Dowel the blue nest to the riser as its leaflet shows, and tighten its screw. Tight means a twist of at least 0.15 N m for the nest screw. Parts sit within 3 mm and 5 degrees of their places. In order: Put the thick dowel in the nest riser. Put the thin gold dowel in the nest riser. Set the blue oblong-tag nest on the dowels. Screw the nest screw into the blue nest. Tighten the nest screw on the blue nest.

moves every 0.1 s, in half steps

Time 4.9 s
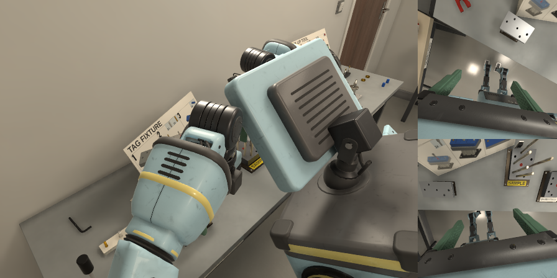C538 R532623421500600500553500585110e591590466 L504616341500600500553500585110e477588273

hold
R500494500e493508504 L500494500e496502504
R501482499e479518510 L501482499e489502511
R501468499501500501500e470516510 L501468499501500501500e487492515
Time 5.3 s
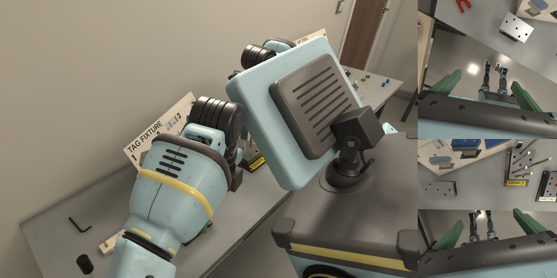C538 R532620421500600500553500585110e589592467 L504612341500600501553499585110e476588274

R500454500e472504506 L500456500e490480516
R501446499e473492498 L501446499e496470516
R501440499501500501500e480482494 L504442499500500503500e501464513
R501452499e490476493 L503454500e504466507
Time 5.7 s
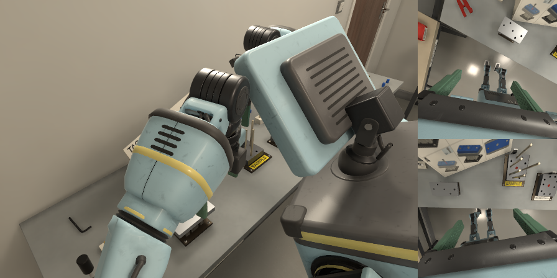C538 R532607421499600501553500585110e583590467 L505601341498600501553500585110e475582277

R503464500e500472494 L501464499e503470503
R500462500e507462493 L501460499e504468501
R500458500e509458492 L500458500e507464499
R501460499e510460490 L500460500e509466497
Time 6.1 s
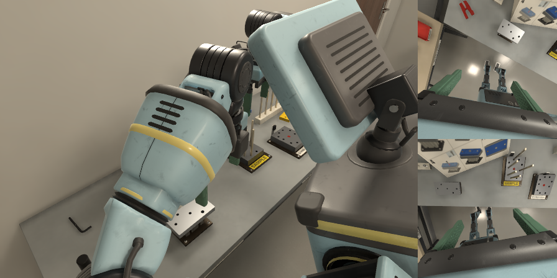C538 R532599420499600501553500585110e584582465 L505592340499600501553500585110e477574277

R501464499e511462489 L500464500e509468497
R499470501e511464489 L499468501e509472497
R497474503499500499500e513466487 L496472501499500499500e510476499
R496490504e511478489 L494490503e510484496
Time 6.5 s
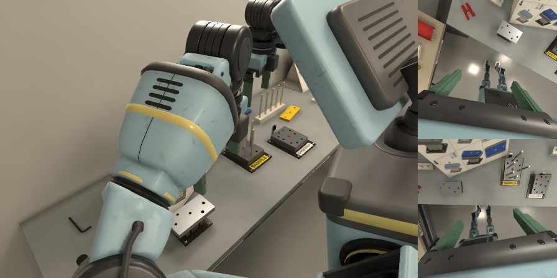C538 R532592421500600500553500585110e587574462 L505585341499600501553500585110e479568277

R494502503499500499500e507490493 L494500503499500499500
L496506501
R499506501
hold
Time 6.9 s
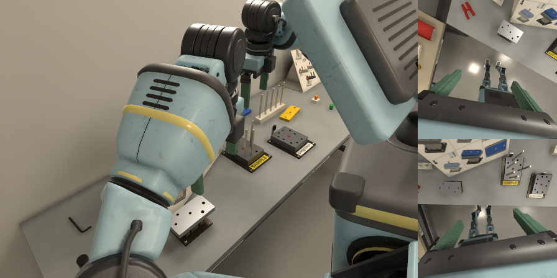C538 R531594421500600500553500585110e588574462 L504586341500600500553500585110e480568276

hold
B501499502
B505494509
B513487520
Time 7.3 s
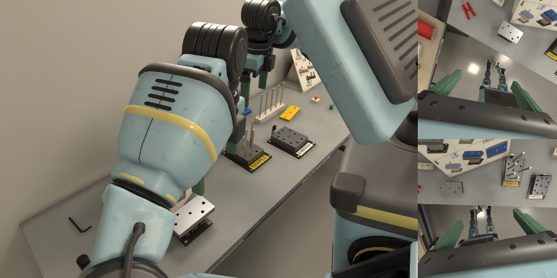C538 R531593421500600500552500586110e586573463 L504586341500600500552500585110e480567276

B520479532
L499500510499500499500 B526474541
B529471546
L499498501 B528472545
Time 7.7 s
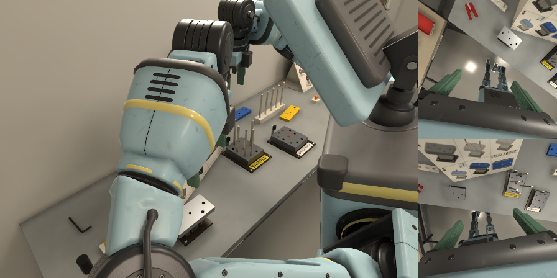C538 R515593429500600500540500592110e567573475 L499586346500600500540500591110e484567278

B525475540
B520480533
B513487521
B505495509
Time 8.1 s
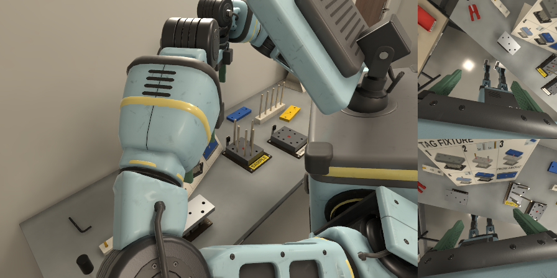C538 R504593433500600500532500595110e550573484 L496586349500600500532500595110e487567280

hold
hold
hold
hold
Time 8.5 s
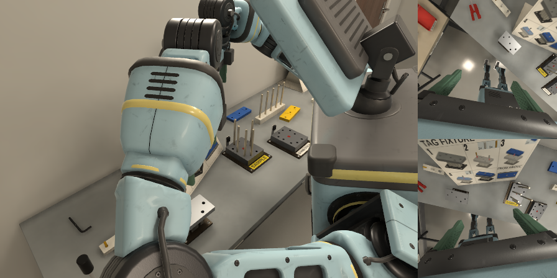C538 R505593431500600500532500595110e550573484 L496586347500600500532500595110e487567279

hold
hold
hold
R501500499 L487516504500500500460e501500496
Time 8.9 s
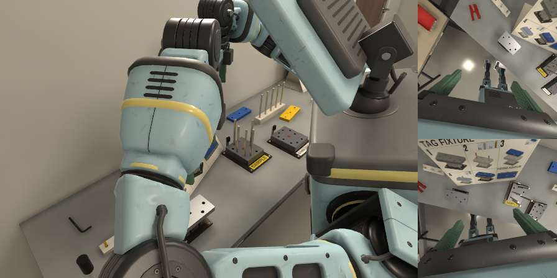C538 R505593432500600500532500595110e550573484 L496586348500600500533500595109e487567279

L470536513500500500460e503500492
L456556518501500501460e504500487
L446568522501500504460e506496489
L442574524501498504460e497508500
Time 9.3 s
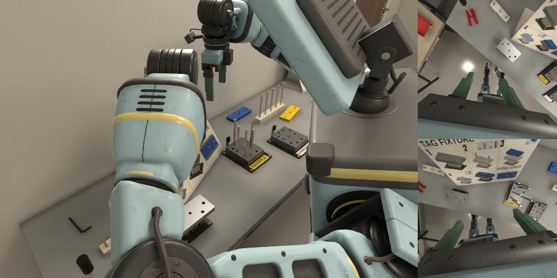C538 R504593432500600500532500595110e550573484 L486599352499600500532500595052e488567277

L440576525501498504467e486526511
L442582527501500504500e480540514
L439582527503500506500e482540515
L440580525503498506500
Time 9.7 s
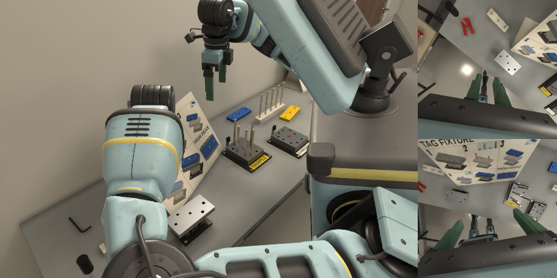C538 R504593432500600500532500595110e550573484 L472617358496600501531500595026e484574280

L442582524501498504500
L442580527501498504500
L439580527501500504500
L440580525503500506500
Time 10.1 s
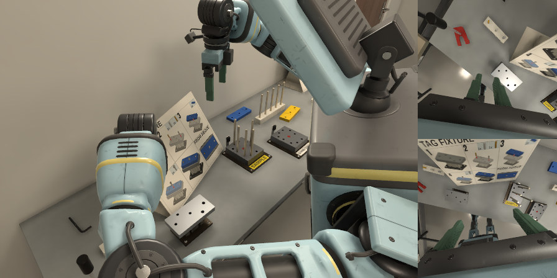C538 R504593432500600500532500595110e550573484 L459634364493600502530500595026e481583286

L440580525503498506500
L438578525501498504500
L438578525501498504500
L439580527501498507500
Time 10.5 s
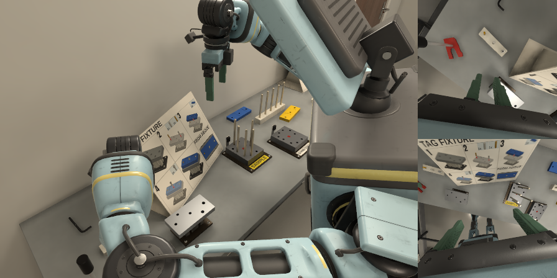C538 R504593432500600500532500595110e550573484 L446652369490599503529500596026e478593293

L439578527
L439578527501500504500
L440580525503500506500
L448580521
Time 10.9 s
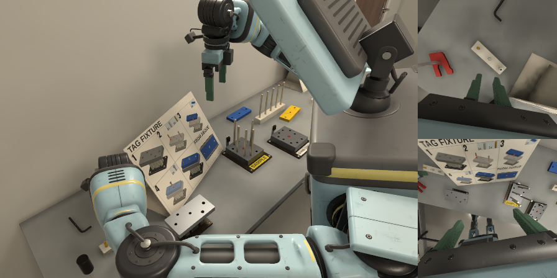C538 R504593432500600500532500595110e550573484 L433669375487599504529500596026e477603304

L455576517501498504500e504538547
L470560513
L484542507
L493522504
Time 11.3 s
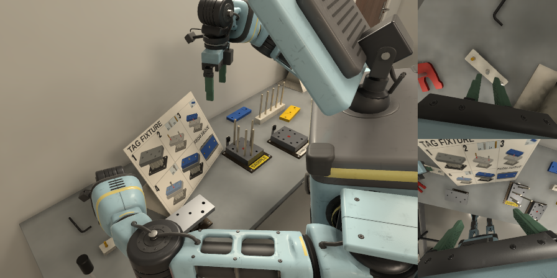C538 R504593432500600500532500595110e550573484 L428681377486599504528500596026e478610311

hold
hold
hold
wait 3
L497518500
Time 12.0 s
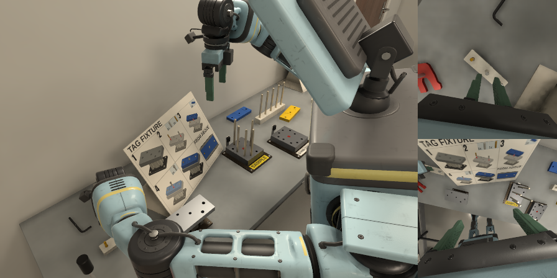C538 R504593432500600500532500595110e550573484 L427682377486599504528500596026e479611312

L492534500
L493540501
L494528503
L499518501
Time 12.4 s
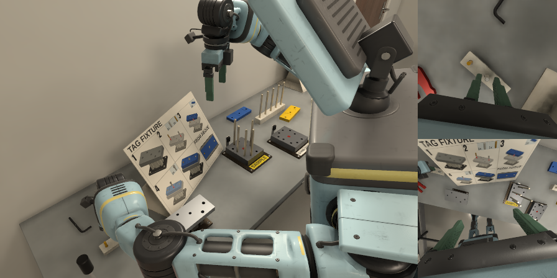C538 R504593432500600500532500595110e550573484 L426689377486599504528500596026e480615315

hold
hold
L500500500499500501474
hold
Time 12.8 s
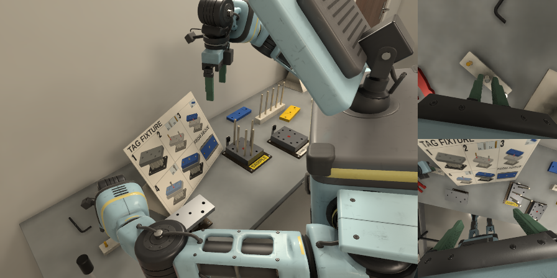C538 R504593432500600500532500595110e550573484 L426690377485599504528500596012e480615315

hold
hold
hold
hold
L501486499
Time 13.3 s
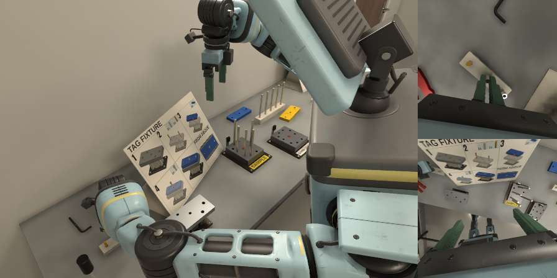C538 R504593432500600500532500595110e550573484 L426689377485599504528501596009e480615315

L506472500
L521466507
L544470513e493474479
L565468520
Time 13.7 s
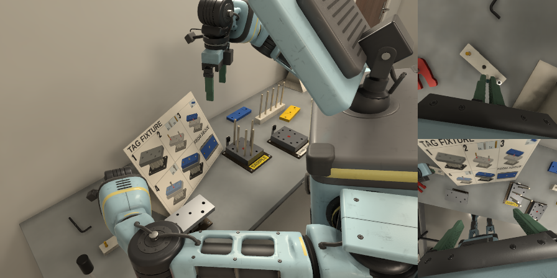C538 R504593432500600500532500595110e550573484 L433682379485599504528501596009e479611312

L579462526
L588462529500500500500
L589462530
L592464533500500500500e499474507
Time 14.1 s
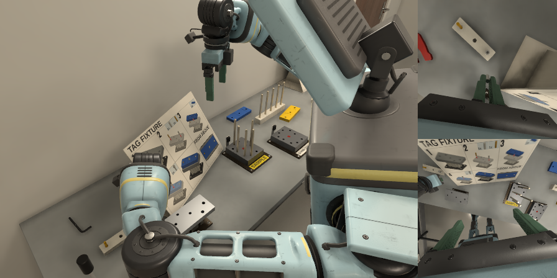C538 R504593432500600500532500595110e550573484 L452674385484599504528501596009e478606308

L593468534
L593472534499500501500
L593476532
L596480529
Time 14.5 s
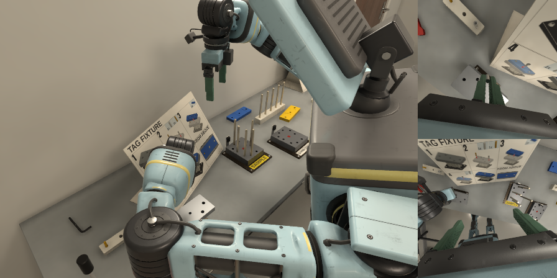C538 R504593432500600500532500595110e550573484 L473668392483599503528502596009e478602312

L595486525e504488535
L589494522
L573500517
L551508512500500500500
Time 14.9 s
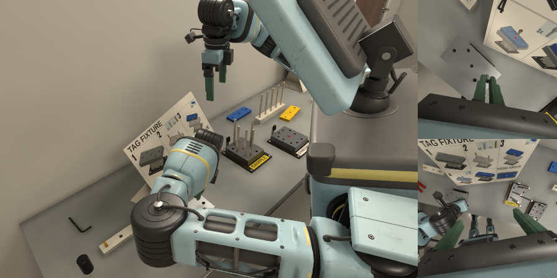C538 R505593432500600500532500595110e550573484 L491667396483599503528502596009e479601319

L528512506
L510510501
L503504500
hold
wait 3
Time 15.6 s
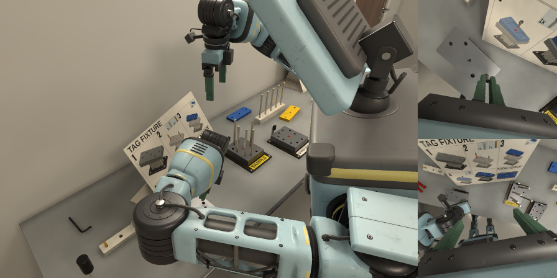C538 R504593432500600500532500595110e550573484 L493669397483599503528502596009e479602321

hold
L500502497501500496500
L501506496504500490500
L501508496
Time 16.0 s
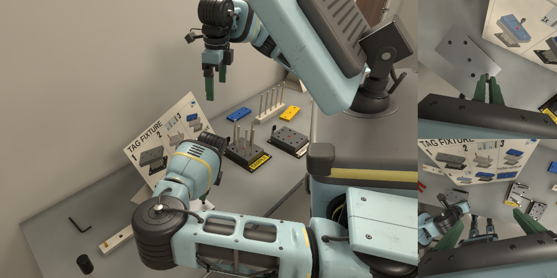C538 R504593432500600500532500595110e550573484 L493669396487599505528499596009e479603319

hold
L501506501
L501508501
L500510500
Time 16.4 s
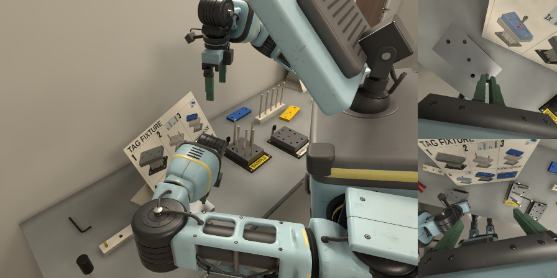C538 R505593432500600500532500595110e550573484 L494671396488599505528499596009e479604319

L499510499
L500512500
L500516500
L500516500
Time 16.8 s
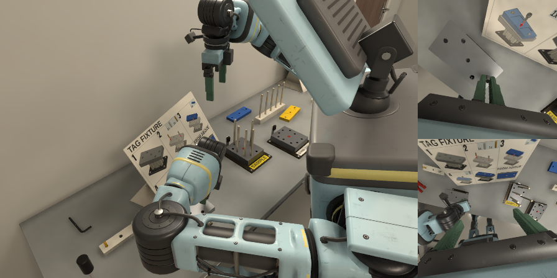C538 R504593432500600500532500595110e550573484 L494674396488599505528499596009e479606319

L500514500
L500508500
hold
hold
hold
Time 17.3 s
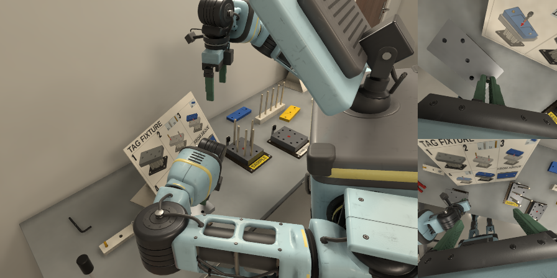C538 R505593432500600500532500595110e550573484 L494674396487599505528499596009e479607319

L500506500499500499512
hold
hold
R500498500
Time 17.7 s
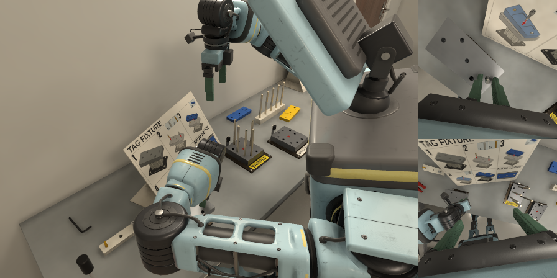C538 R504593432500600500532500595110e550573484 L494675396488599504528499596021e479607320

L499488499
L497468500
L484462496501498501500e496472490
L462470487501496501500
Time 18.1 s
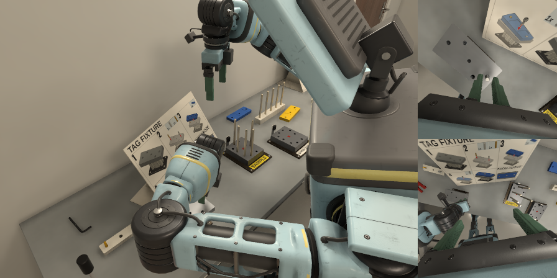C538 R504593432500600500532500595110e550573484 L492670396487599505527499596021e479604318

L436486478500494503500
L412502471500492503500
L401514466500490506503
L397518464501488507500
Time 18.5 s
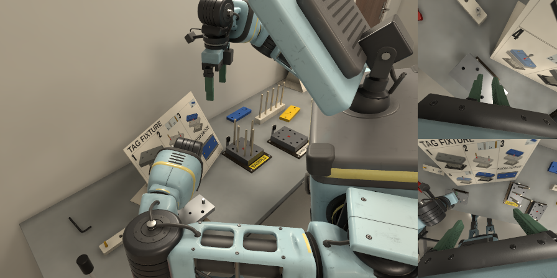C538 R504593432500600500532500595110e550573484 L474670390484599504521499598021e478603311

L400518464501490507500e499502470
L398518460500490506500e500500475
L398516460500488506500e499504479
L401516460500488506500e499510484
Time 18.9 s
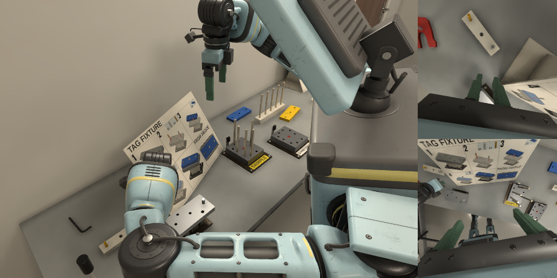C538 R504593432500600500532500595110e550573484 L452673382480598503513499599024e477604305

L400516456500490506500e500510489
L398512457501490507500
L405518458500490508500
L415522463499490507500
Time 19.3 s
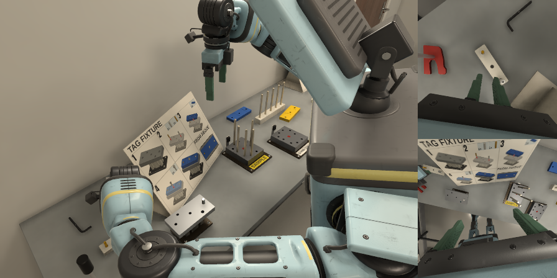C538 R504593432500600500532500595110e550573484 L430677372475597501505500600024e478607304

L432520474
L458520486500498503500
L480518494
hold
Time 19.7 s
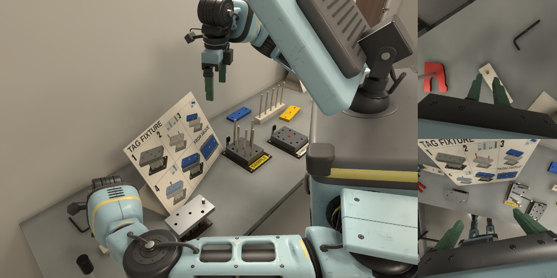C538 R504593432500600500532500595110e550573484 L419682369474596501502500600024e478610307

hold
hold
hold
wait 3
L493518499
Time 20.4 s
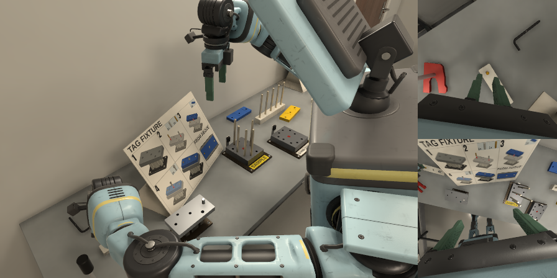C538 R504593432500600500532500595110e550573484 L419681369473596501502500600024e478610307

L487536499
L489540500
L491530503
L496518501
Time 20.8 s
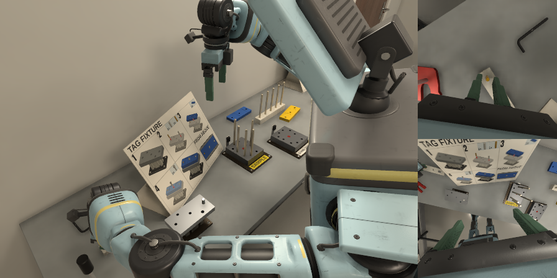C538 R504593432500600500532500595110e550573484 L417689369473596500502500600024e479615310

hold
hold
L500498500500498500476
L500500500
